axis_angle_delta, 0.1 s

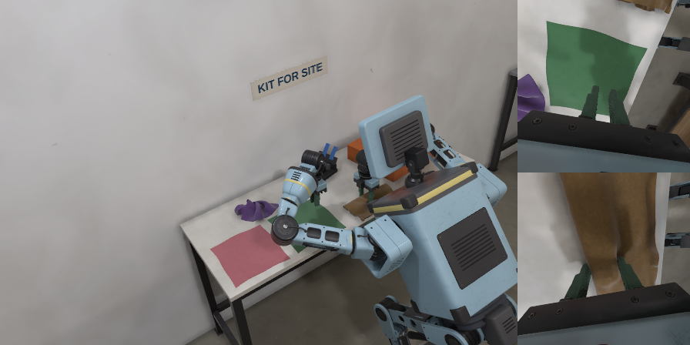R 424 6 19, -1 0 -100, -100 -5 1, 47. L 435 278 129, 0 1 -100, -100 0 0, 19. Base. Camera -668 1016 1213, 75 -34 -56, -49 -86 -13

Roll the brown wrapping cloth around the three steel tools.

right position: 0.0 0.1 0.9; rotation: -0.31 -0.88 0.35 0.1; gripper: 3.8
left position: 0.0 0.0 0.0
